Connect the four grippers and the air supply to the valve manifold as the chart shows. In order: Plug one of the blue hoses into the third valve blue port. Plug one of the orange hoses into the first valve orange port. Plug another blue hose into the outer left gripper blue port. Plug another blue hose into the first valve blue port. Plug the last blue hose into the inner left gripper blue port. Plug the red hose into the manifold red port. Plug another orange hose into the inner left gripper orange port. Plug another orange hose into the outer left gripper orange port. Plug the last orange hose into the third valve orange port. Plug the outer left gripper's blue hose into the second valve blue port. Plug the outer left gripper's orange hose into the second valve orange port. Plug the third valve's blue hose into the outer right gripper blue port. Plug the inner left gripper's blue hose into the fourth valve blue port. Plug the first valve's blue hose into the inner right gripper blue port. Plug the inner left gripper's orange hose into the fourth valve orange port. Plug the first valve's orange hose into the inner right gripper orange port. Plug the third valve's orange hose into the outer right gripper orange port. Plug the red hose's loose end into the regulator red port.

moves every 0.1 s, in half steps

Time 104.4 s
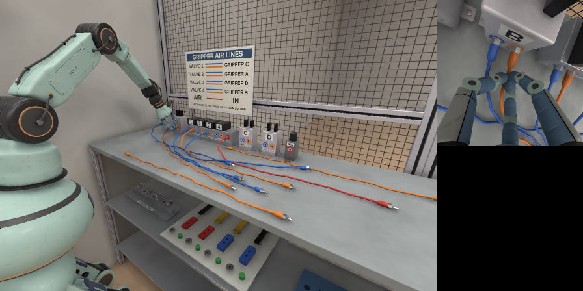C520 R431578542533591526569496428000t500486646i508500650m499501647e390471457

hold
Rt500496498i488497492m506497494
Rt500487501i505507501m493504501
Rt500489500
Ri501506499m494504501
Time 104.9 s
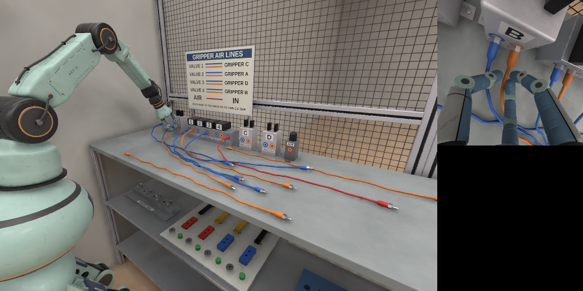C520 R431578541533591526569495428012t500476646i511504650m495503647e389471457

Ri499501498
Rt500499500i497499497m498501499
hold
hold
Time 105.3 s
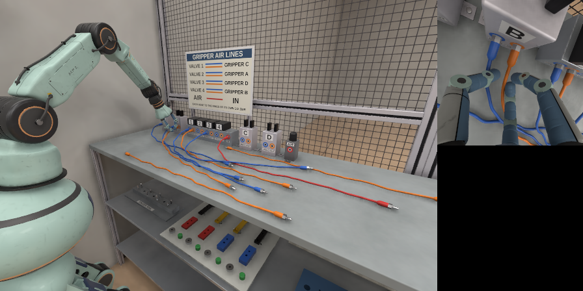C520 R431578541533591526569495428015t500474646i509505647m492505647e389471457

hold
hold
R497478494
R491454487500498500500
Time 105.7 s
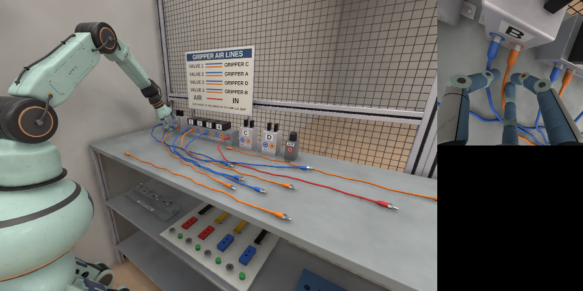C520 R431578541533591526569495428015t500474646i508505647m491505646e389470456

R484446471496488502500
R480452456492476503500
R480472450490466505500
R482494446486460505500
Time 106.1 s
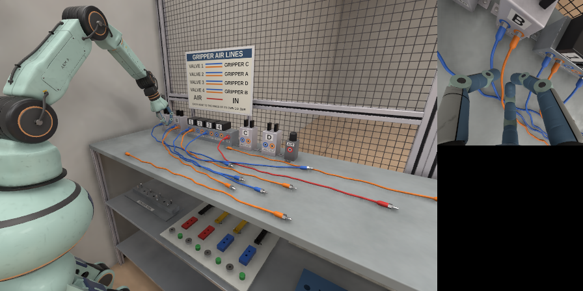C520 R426567532527593527580494441015t500474646i508505647m491505646e388460447

R485504445486456505500
R483506444487456507500
R483504444487456507500
R481504444489454507500
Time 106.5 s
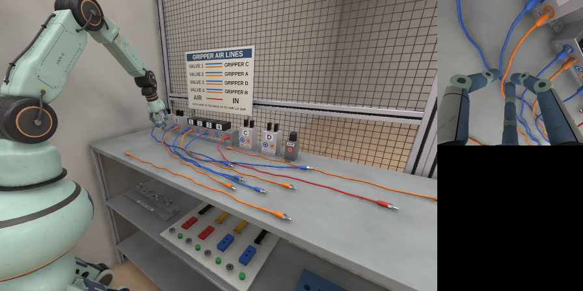C520 R422568520515596524595493471015t500474646i508505647m491505646e388455440

R481506444491454507500
R483506440493454507500
R481506438495454508500
R479506438499454508500
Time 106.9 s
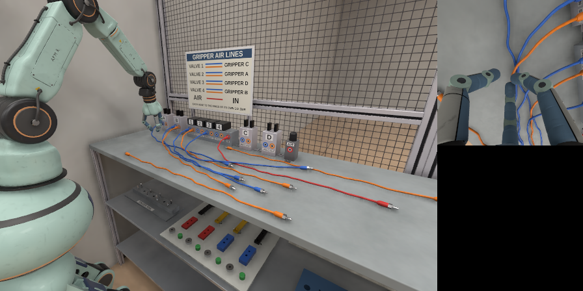C520 R417569507502597523600497506015t500474646i508505647m491505646e389450433

R479508436501454508500
R479510434503454508500
R480512432507454507500
R478514428512454505500
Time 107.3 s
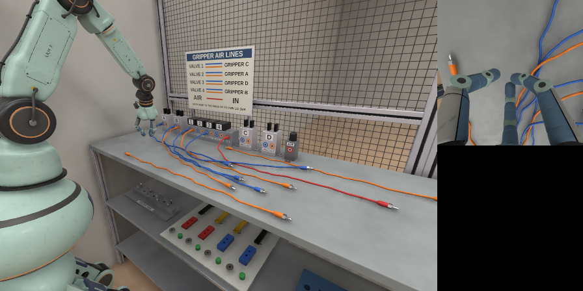C520 R412571492488596525592501539015t500474646i508505647m491505646e390447426

R476514428512456505500
R476514428514456505500
R476516428516456505500
R478516430516458505500
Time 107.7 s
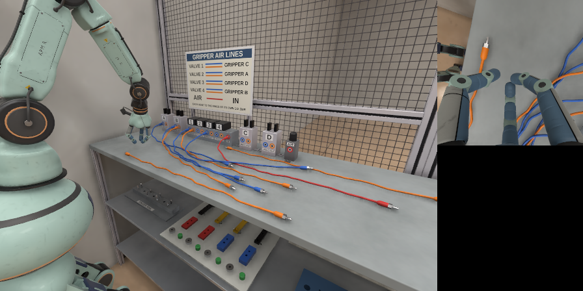C520 R407574478478593529577499564015t500474646i508505647m491505646e391444420

R483514444512468505500
R487510461508476503500
R494506479
hold
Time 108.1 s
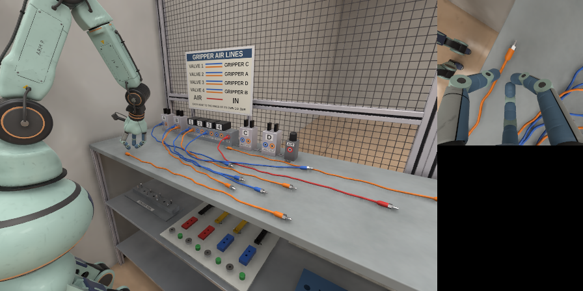C520 R403576467469590531561494579015t500474646i508505647m491505646e392444418

R500500500
hold
R498502502
R491518507496500496500
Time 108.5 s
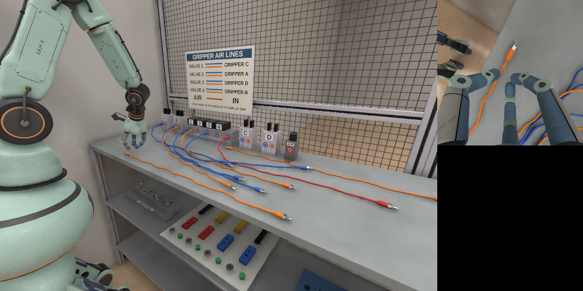C520 R403576467469590531561494579015t500474646i508505647m491505646e393444418

R483534513493502489500
R483542513491502489500
R485540509493502491500
R494536505
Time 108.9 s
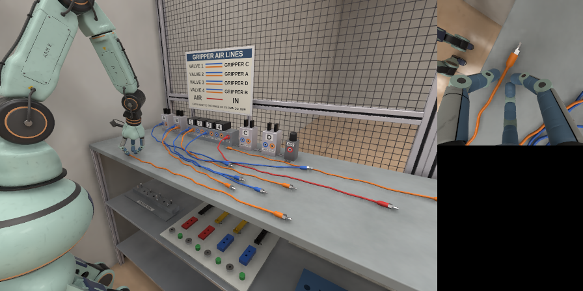C520 R400585470475594525562495578015t500474646i508505647m491505646e393447425

R498528502
R500516500
R500508500500500498500t500499501m498500501
R502508502t500498502m497499503
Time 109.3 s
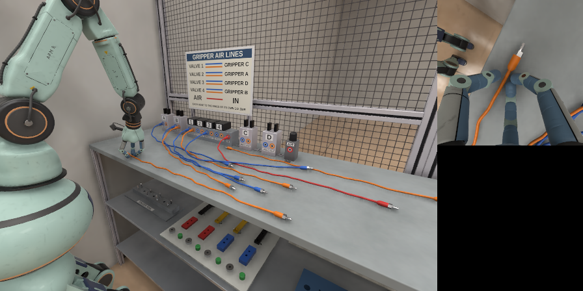C520 R399588470476594525562495578013t500475645i508505647m493505645e394449427

Rt500497503m495499503
Rt500500501i498499500m500499501
Rt500503501i495497500m503497501
Rt500504501
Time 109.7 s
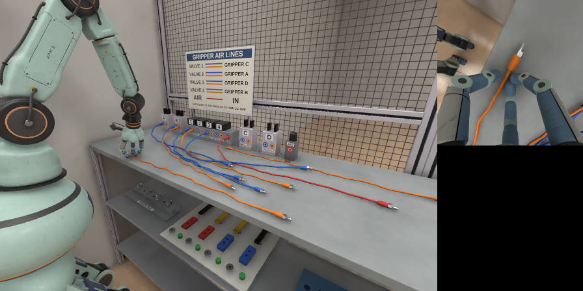C520 R399588470476594525562495578012t500476646i508505647m494505646e394449427

hold
Rt500504500
Rt500505500i494498498m502498500
Rt500505500i492497498m504497500
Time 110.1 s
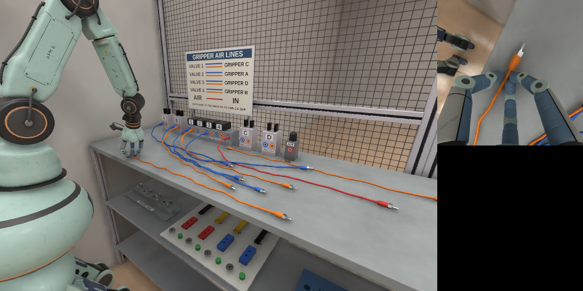C520 R399588469476594525562496578007t500480646i509503649m497502647e394449427

Rt500504501
Rt500504500
Rt500505500
Rt500506500
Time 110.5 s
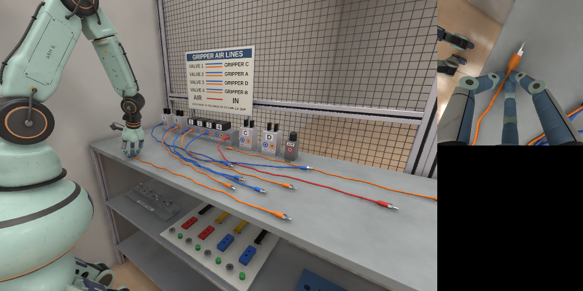C520 R399587469476594525562495578003t500483647i509501650m498501648e394449427

hold
Rt500506500
R501508506t500509496i482493490m511493492
R501504506t500519490i469485478m524485481
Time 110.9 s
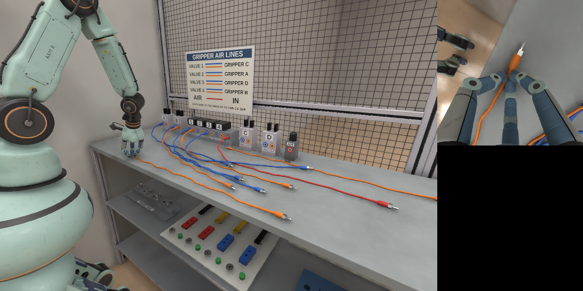C520 R399587469476594525562495578002t500485648i509502650m498502648e394448427

R501496506t500527482i460480463m533480467
R500486502t500528482i460480462m534480466
R500474500t500524485i463482468m531482471
R500466500t500518490i470486477m524486480
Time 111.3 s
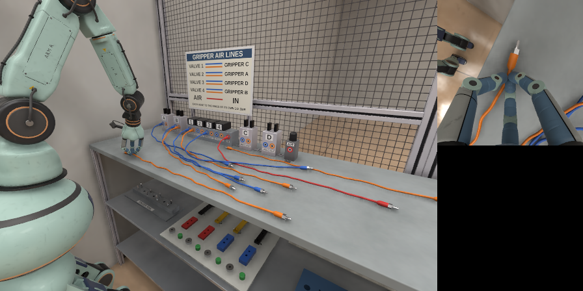C520 R399584470476594525562494578000t500487647i508501650m498502648e392447424

R500464500t500513493i476489484m519489486
R500466500
R500478500
R500492500
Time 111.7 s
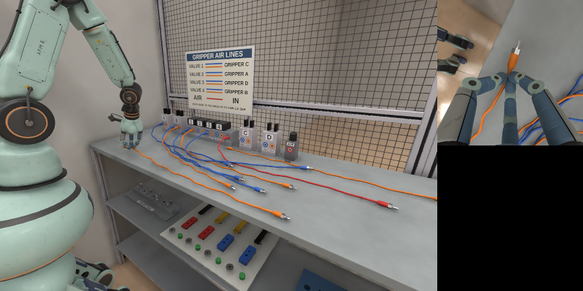C520 R399578470477594525562494578001t500486647i508501650m498502648e389443419

R500498500
hold
R500500500
R499492516498506500500
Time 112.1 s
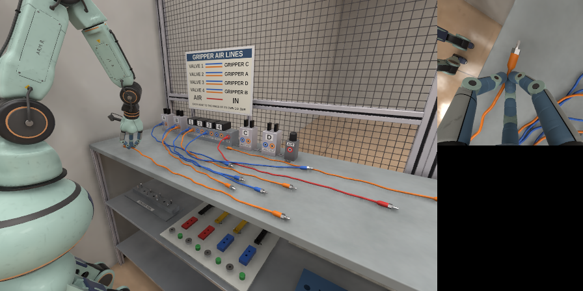C520 R399577470477594525562495578001t500486647i508501650m498502648e388443419

R499480538496516500500
R497468562494526500500
R496460578494534500500
R495460586494540500500
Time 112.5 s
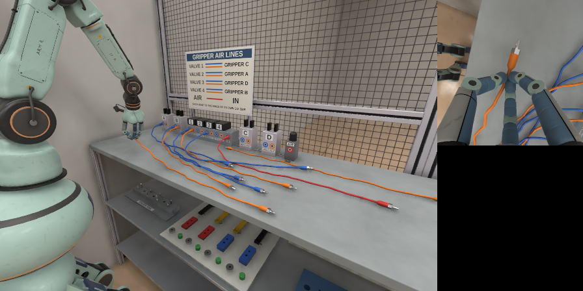C520 R399570485483595525578497563001t500486647i508501650m498502648e385443420

R495464586494542500500
R495470586494542498500
R497476582496542498500t500514493i474489483m520488485
R496482578496544498500i475489484m519489486
